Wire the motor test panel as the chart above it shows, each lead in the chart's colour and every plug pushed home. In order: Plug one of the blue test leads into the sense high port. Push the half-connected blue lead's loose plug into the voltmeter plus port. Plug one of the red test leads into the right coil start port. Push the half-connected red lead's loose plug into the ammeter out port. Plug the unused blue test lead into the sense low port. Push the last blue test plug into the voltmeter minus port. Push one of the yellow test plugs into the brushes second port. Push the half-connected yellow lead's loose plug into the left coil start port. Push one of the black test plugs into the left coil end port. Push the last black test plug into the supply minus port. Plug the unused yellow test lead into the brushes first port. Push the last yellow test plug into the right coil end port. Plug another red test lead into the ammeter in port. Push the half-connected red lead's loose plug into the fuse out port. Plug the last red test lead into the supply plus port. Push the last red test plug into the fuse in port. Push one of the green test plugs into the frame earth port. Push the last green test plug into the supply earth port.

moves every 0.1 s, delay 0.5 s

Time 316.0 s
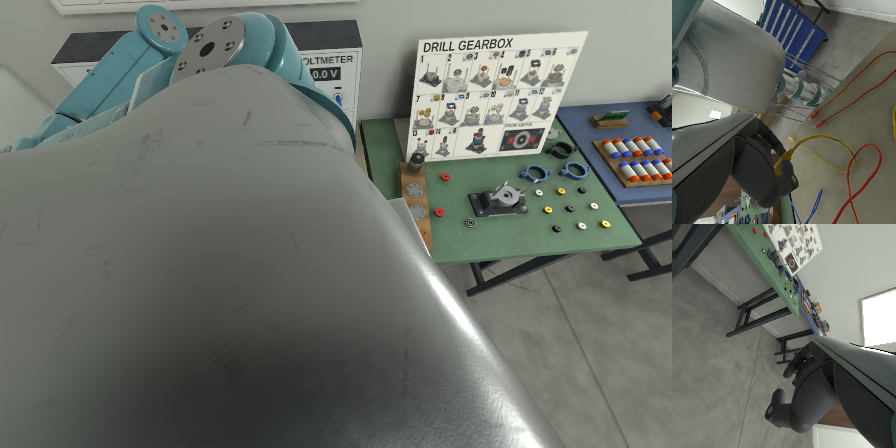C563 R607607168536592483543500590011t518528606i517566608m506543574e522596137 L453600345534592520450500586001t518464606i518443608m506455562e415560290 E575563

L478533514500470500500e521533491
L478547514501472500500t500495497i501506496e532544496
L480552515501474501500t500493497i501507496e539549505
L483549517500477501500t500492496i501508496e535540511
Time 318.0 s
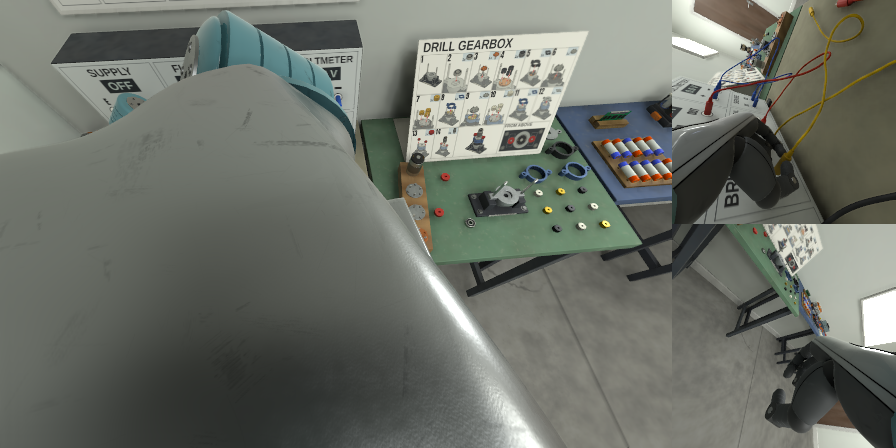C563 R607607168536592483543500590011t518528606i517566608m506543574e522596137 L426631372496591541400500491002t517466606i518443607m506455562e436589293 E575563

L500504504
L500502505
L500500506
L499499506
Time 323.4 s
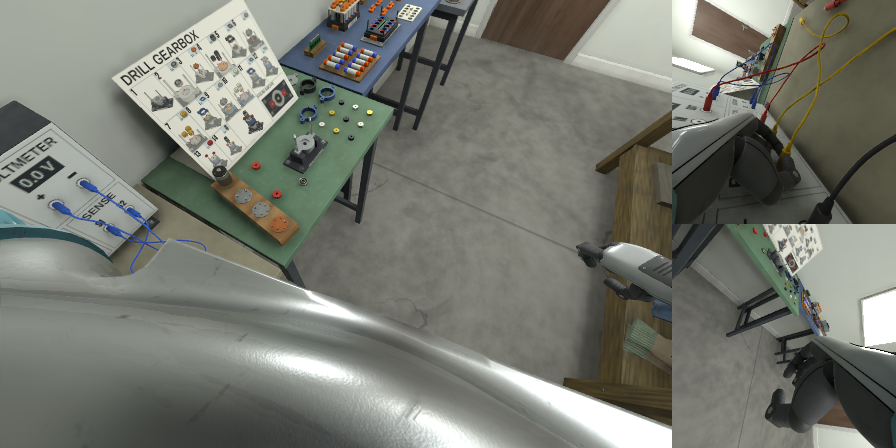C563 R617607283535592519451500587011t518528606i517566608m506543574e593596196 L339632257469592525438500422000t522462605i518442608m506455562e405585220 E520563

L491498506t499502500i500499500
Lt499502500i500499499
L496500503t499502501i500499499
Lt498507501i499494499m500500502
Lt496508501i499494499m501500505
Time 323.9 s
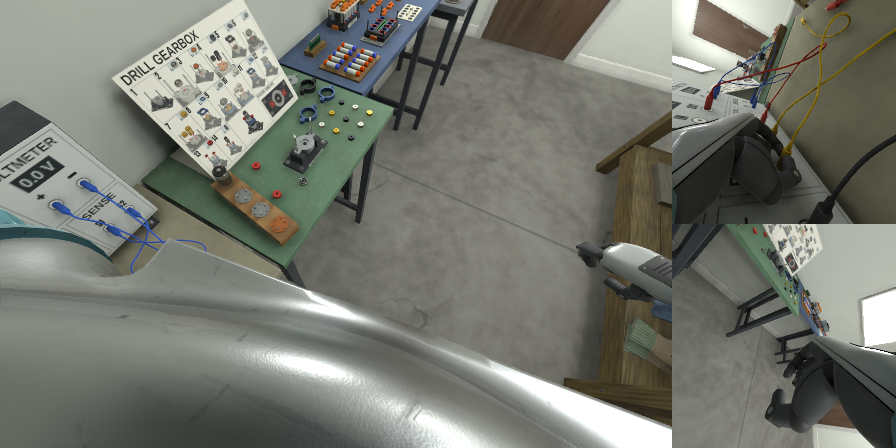C563 R617607283534592519451500587011t518528606i517566608m506543574e593596196 L337631258468592525438500421000t523463605i518440609m506455562e403584221 E520563

Lm501501511
Lt495504501i500499500m501500509
Lt495503501i500501500m500500507
Lt494503501m500499508
L495499504t494503501m499499508
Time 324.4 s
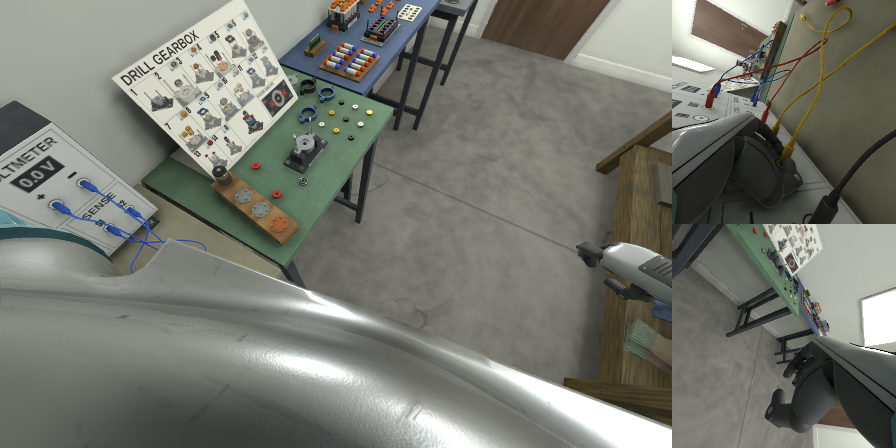C563 R617607283534592519451500587011t518528606i517566608m506543574e593596196 L336631258468591525438500421008t522468605i518436608m506456563e403584221 E520563

L495499504500500500500t494503501m499498508
L495498504t494503501
L497496502
L503493499500501501500t494502501
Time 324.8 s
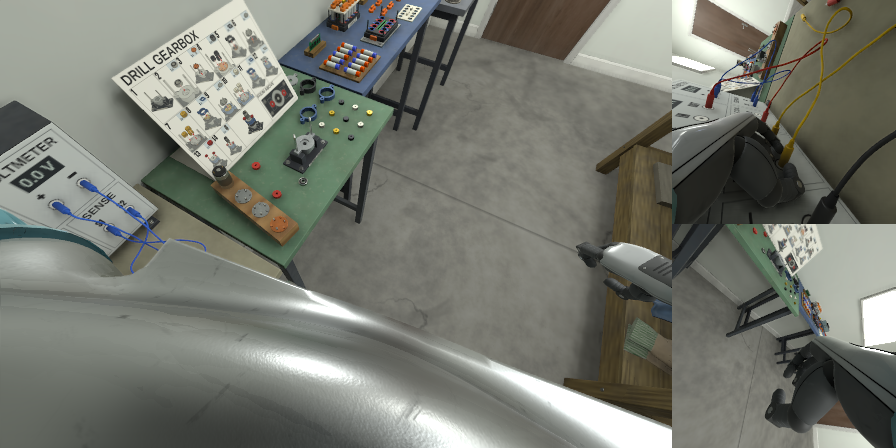C563 R617607283534592519451500587011t518528606i517566608m506543574e593596196 L337631258468591525439500421011t520471606i517434608m507457572e403585221 E520563

L513489493501501502500m500499503
L527485486502501503500
L540483479504503505500t501499499m500500498
L548481479505506506500t504498499m500501497e547510482
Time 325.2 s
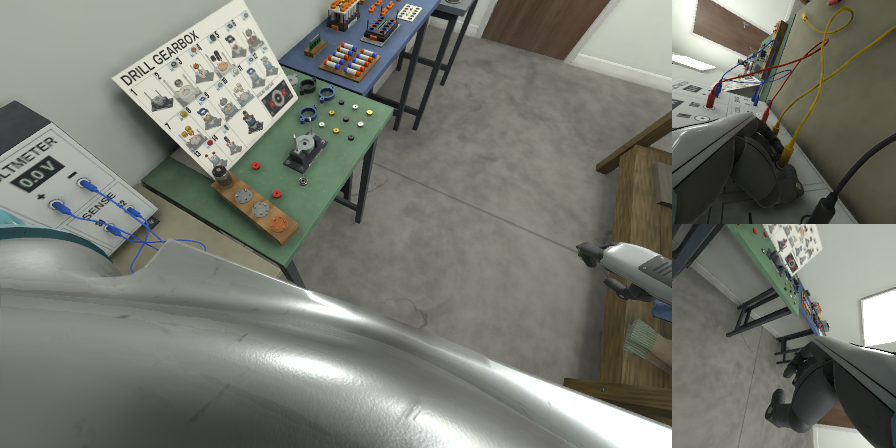C563 R617607283534592519451500587011t518528606i517566608m506543574e593596196 L337631258467591525439500421012t518472607i517434608m506457577e404585221 E520563

L550482485504513505500e539513496
L549485494502521502500m500501498e524515509
L544489502500527500500t501499500m500501498e509509508
L540492508499531498500m500501498e501495492
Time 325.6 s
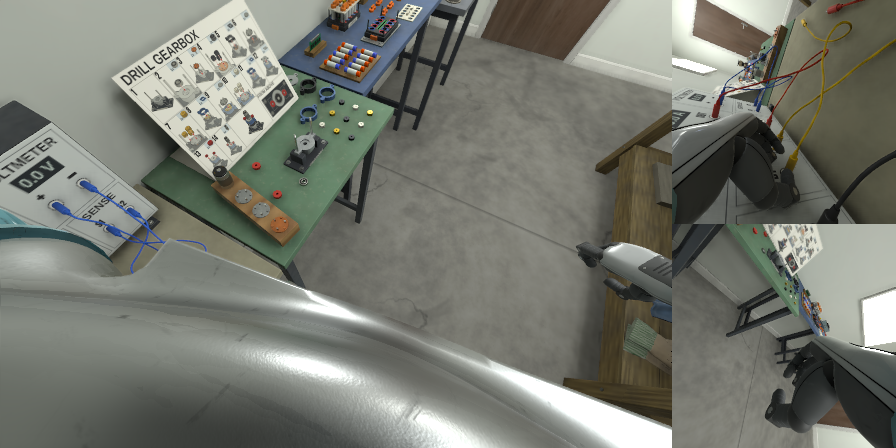C563 R617607282535592519451500587011t518528606i517566608m506543574e593596195 L345626254464589528439500421014t513474607i517434608m506456581e416587213 E520563

L537494511498533498500m500500498e496483479
L535495512498533498500e492477477
L534495513498533499500e489475478
L533496514498532499500m500500499e484473479
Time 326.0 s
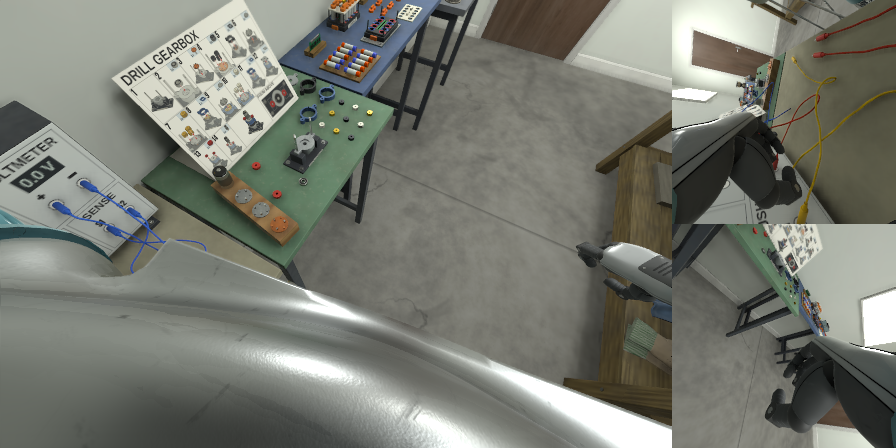C563 R617607283535592519451500587011t518528606i517566608m506543574e593596195 L366618249466585540423499437012t517472606i517434608m506457577e428592213 E520563

L534496513498532499500e480471481
L534496513498532499500e475468485
L532496512499531500500e471467490
L528496511499527500500e474477497
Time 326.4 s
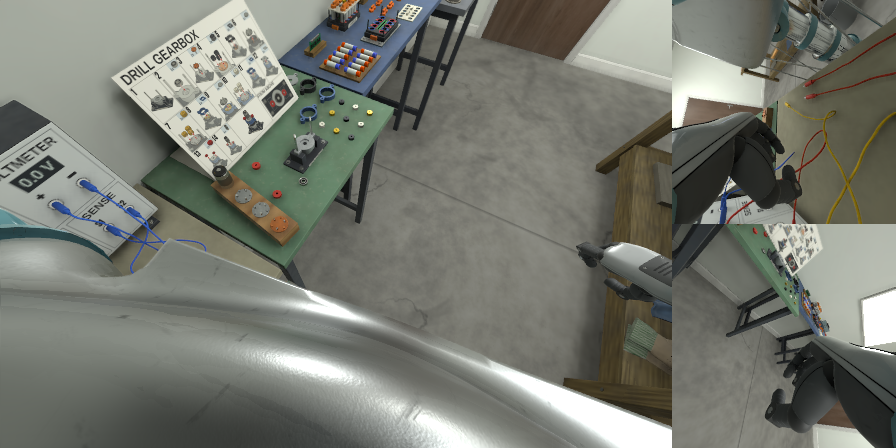C563 R617607283535592519451500587011t518528606i517566608m506543574e593596196 L382616254488587548402499478011t517471607i517434608m506457575e426584205 E520563

L521497508499520500500e482490503
L514498505499513500500
L506499502
hold
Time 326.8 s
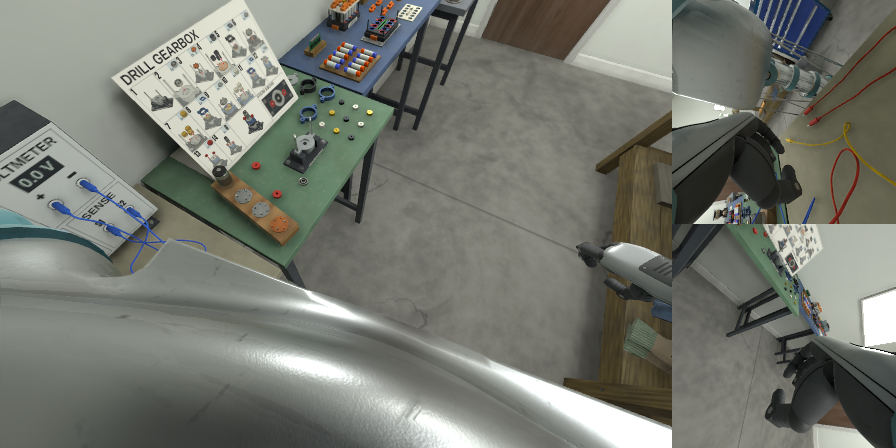C563 R617607283535592519451500587011t518528606i517566608m506543574e593596196 L397614260511589545403499525011t517471607i517434608m506457574e416571198 E520563

hold
hold
hold
hold
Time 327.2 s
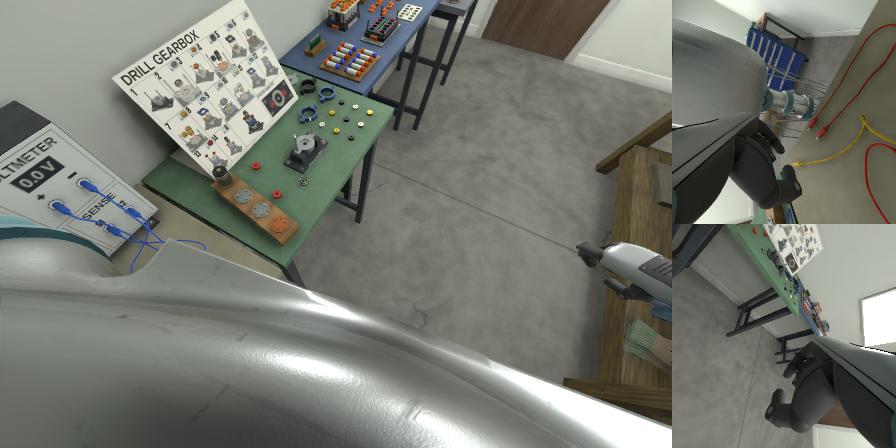C563 R617607283535592519451500587011t518528606i517566608m506543574e593596195 L406613262522589539413499549011t517471607i517434608m506457574e411568199 E520563

L499500501
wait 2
L500500500500501500500
hold
B500500504
B499500513
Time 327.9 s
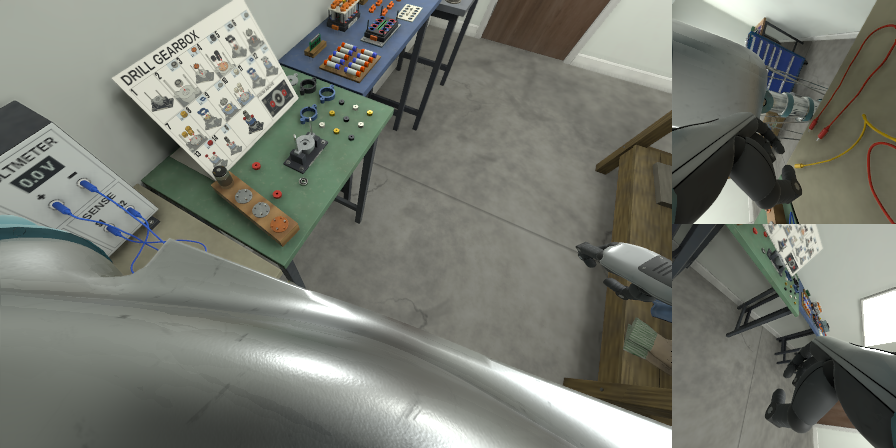C563 R617607283535592519451500587011t518528606i517566608m506543574e593596196 L406613263522589539413499549011t517471607i517434608m506457574e410568199 E520563

B499499524
B498499535
B498499546
B498498555
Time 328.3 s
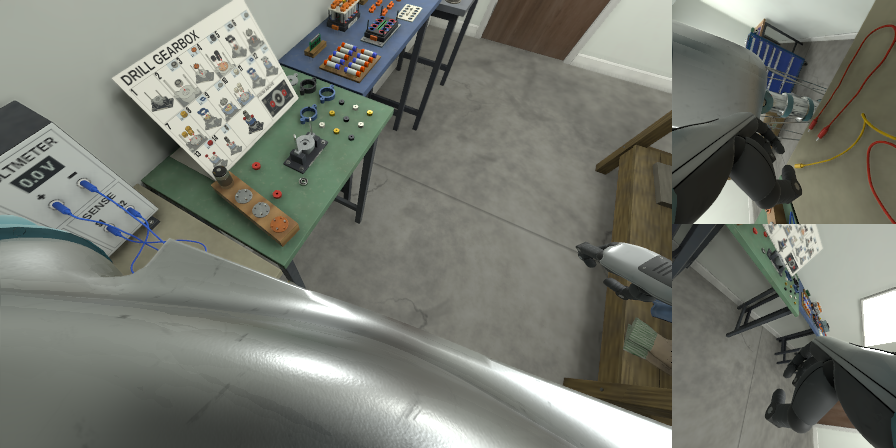C563 R617607283535592519451500587011t518528606i517566608m506543574e593596196 L406613263522589539413499550011t517471607i517434608m506457574e410568199 E520563

B497498562
L501500500 B497498568
B497497573
B496497576
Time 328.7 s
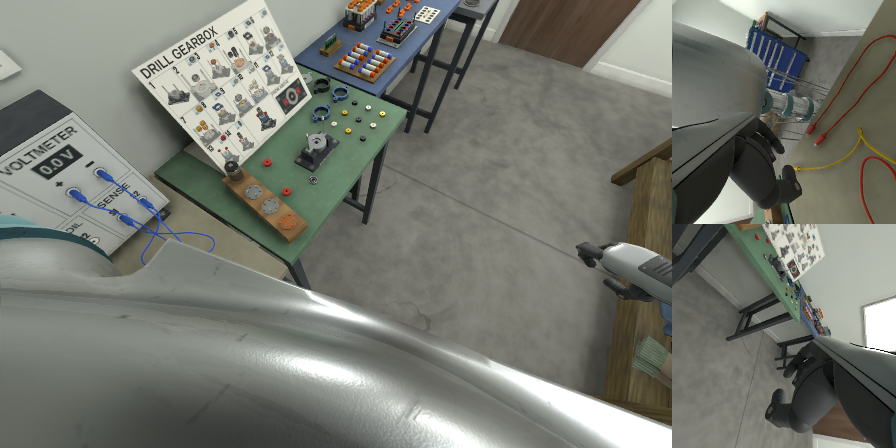C563 R617607283535592519451500587011t518528606i517566608m506543574e593596197 L406613263522589539413499550011t517471607i517434608m506457574e411568198 E520563

B496497576
B497498575
B497498573
B497498569
